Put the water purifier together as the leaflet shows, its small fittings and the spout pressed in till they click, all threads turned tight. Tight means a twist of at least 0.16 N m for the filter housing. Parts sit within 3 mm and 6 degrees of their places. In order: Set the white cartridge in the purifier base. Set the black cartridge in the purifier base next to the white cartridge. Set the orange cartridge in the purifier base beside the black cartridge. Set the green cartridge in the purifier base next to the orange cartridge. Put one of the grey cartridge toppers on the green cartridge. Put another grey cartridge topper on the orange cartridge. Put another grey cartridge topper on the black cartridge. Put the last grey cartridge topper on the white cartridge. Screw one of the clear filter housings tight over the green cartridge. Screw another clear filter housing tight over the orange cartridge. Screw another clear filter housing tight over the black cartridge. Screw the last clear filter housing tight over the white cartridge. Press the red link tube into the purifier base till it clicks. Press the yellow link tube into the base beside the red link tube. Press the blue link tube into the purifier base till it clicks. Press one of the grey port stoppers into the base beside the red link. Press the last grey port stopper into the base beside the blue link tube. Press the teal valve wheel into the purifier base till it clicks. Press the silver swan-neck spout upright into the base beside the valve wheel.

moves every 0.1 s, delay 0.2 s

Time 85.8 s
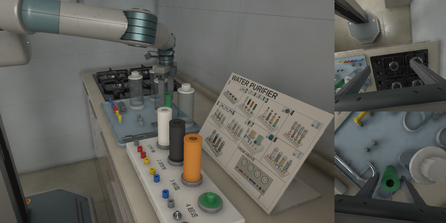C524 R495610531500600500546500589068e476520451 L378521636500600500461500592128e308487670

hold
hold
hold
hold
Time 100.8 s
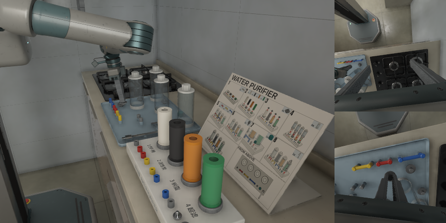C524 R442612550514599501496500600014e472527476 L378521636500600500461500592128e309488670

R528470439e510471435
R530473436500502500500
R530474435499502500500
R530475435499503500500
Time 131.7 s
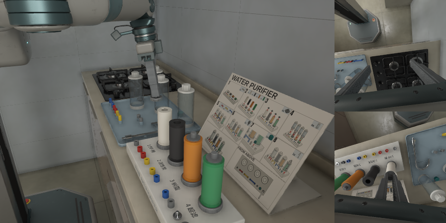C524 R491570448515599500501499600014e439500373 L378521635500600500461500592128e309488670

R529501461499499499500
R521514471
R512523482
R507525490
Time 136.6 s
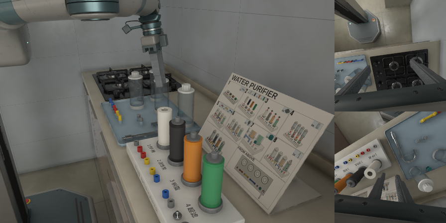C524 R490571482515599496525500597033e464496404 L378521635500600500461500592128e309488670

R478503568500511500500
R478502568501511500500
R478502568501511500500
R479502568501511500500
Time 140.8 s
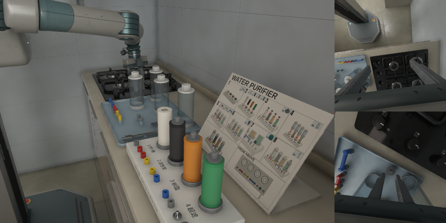C524 R458616590510599489574500567033e456524515 L378521636500600500461500592128e309487670

R500523500
R499520499500500500500
R499513498
hold
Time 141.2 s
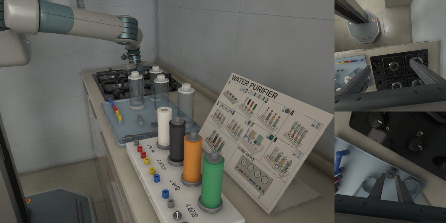C524 R458624590510599489574500567033e454529516 L378521636500600500461500592128e309487670

R500502499
hold
R500500499500500500467
R499499499
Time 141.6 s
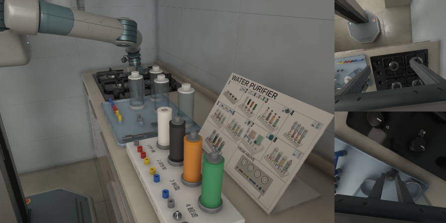C524 R458625590510599489574500567033e454530517 L378521636500600500461500592128e309487670

hold
hold
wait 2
R500487498
R500474498
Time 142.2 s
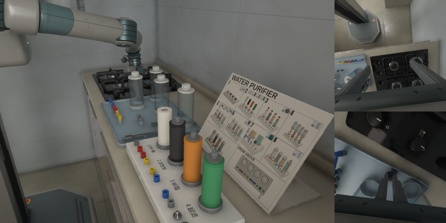C524 R458625590510599489574500567014e454530517 L378521636500600500461500592128e309487670

R501456496
R501443493
R502434490
R503429487
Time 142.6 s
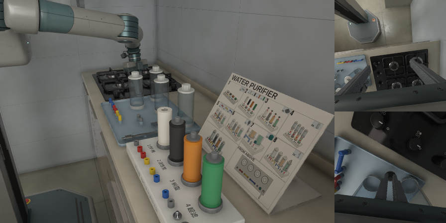C524 R458615589510599489574500567014e457523515 L378521636500600500461500592128e309487670

R503427484
R503426482
R504427480
R505431476499498501500
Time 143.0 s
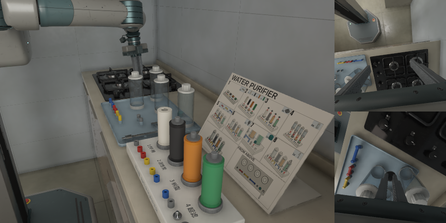C524 R459592585510599489574499567014e462509509 L378521636500600500461500592128e309488670

R508442467499496501500
R510456457500493500500
R514471445500492500500e520477448
R516483436500490500500
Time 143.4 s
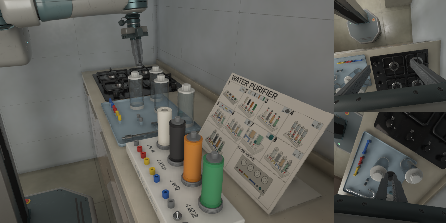C524 R461573576510599489571500570014e467497499 L378521636500600500461500592128e309488670

R518490430499490501500
R518494427499489501500
R518496427499489500500
R518496427499489500500
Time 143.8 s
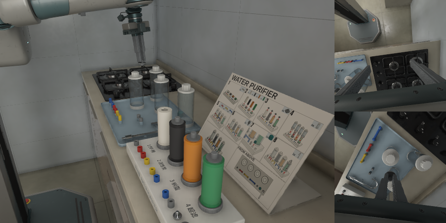C524 R467568556512599491563500578014e473492478 L378521636500600500461500592128e309487670

R518496427499489500500
R518496426499490500500
R518496426500490500500
R518496427500489500500e493500424
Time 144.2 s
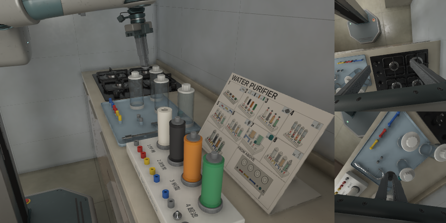C524 R474567530513599492552500585014e476492454 L378521636500600500461500592128e309488670

R519495427500489500500e488498424
R518495427499489500500
R518495427499489500500
R518496427499489500500
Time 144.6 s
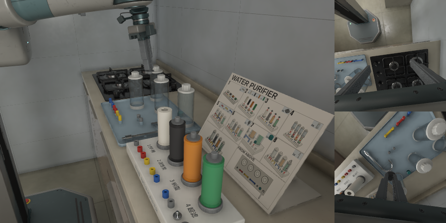C524 R479566510514599494542499591014e473492429 L378521636500600500461500592128e308488670

R518496427499489500500
R518496427500489500500
R518495428500489500500e465505435
R518496428500490500500e463505440
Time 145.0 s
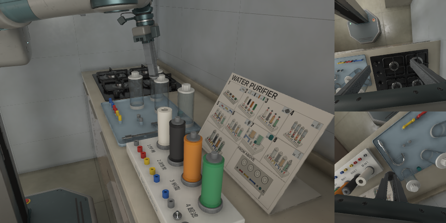C524 R485565487514599496531500595014e465494406 L378521636500600500461500592128e308488670

R518498430499490500500
R516502434499491500500
R513512446
R509522459
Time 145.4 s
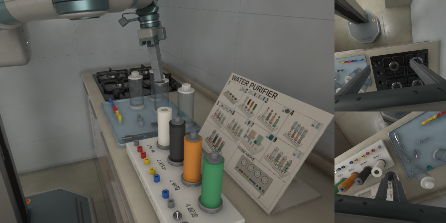C524 R491565465514599497520500598014e452496387 L378521635500600500461500592128e309488670

R505528475
R503528486
R501519494
hold
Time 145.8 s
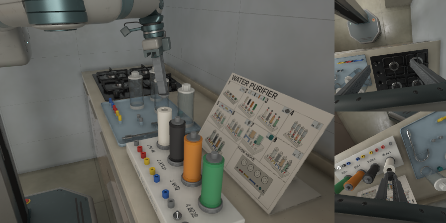C524 R494572455514599497517500598014e447500380 L378521635500600500461500592128e309488670

R499503499
hold
hold
hold
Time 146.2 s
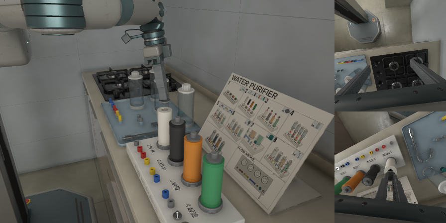C524 R494575454515599497517500598014e447501380 L378521635500600500461500592128e309488670

hold
hold
R499500501
hold
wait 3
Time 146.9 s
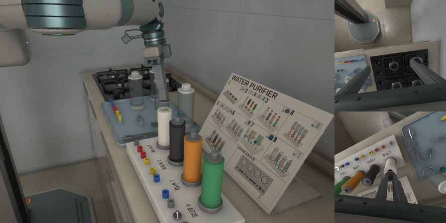C524 R494575455515599497517500598014e447501380 L378521635500600500461500592128e309488670

R499504499
R499508499
R500512499
R500513499
R499513500
R499512499
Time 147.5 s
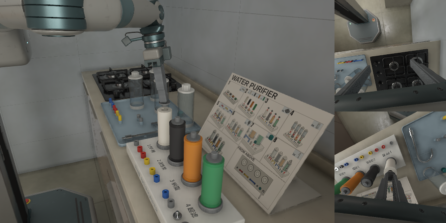C524 R494578454515599497517500598014e447502380 L378521635500600500461500592128e309488670

R499511500
R499508500
R499505500
hold
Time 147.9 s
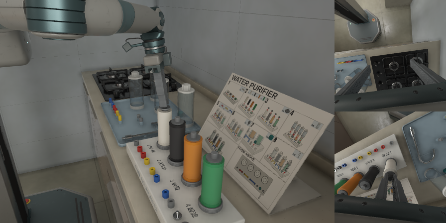C524 R494582454515599497517500598014e447504381 L378521635500600500461500592128e309488670

hold
R499501499500500500516
hold
hold
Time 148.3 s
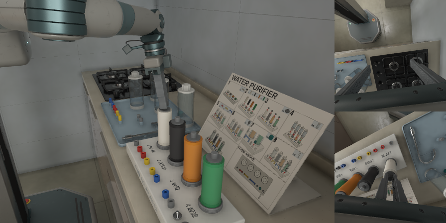C524 R494583455515599497517500598015e447504381 L378521635500600500461500592128e309488670

R499499500
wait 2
R499489500e501493502
R500478501
R501465505
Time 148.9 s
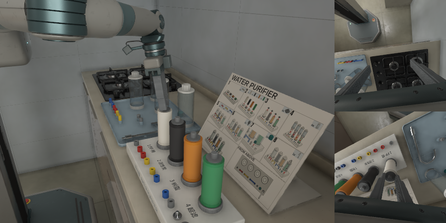C524 R494583454514599497518500598030e447504381 L378521635500600500461500592128e309488670

R502460510500500500524
R506463521
R511472533500499501500
R515482546500499503500
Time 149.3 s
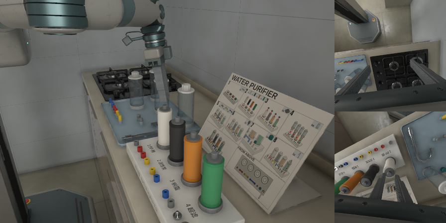C524 R495572457515599497517500598054e449500382 L378521635500600500461500592128e309488670

R519490556501499504500
R520494562501499505500e538492557
R520496564501499505500e536492561
R520496564501498505500
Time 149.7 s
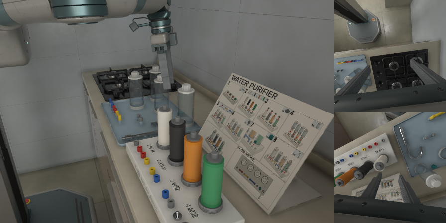C524 R501568473511599498516500599054e459497397 L379521636500600500461500592128e309488670

R520497564501498505500
R520497564501498505500
R520498564502498504500
R519500561502499503500
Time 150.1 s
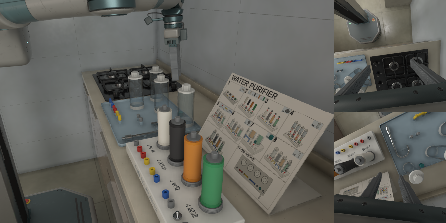C524 R507567491505600498515501599054e470495417 L378521636500600500461500592128e309488670

R518504555502499503500
R514515543
R510524530
R506528517
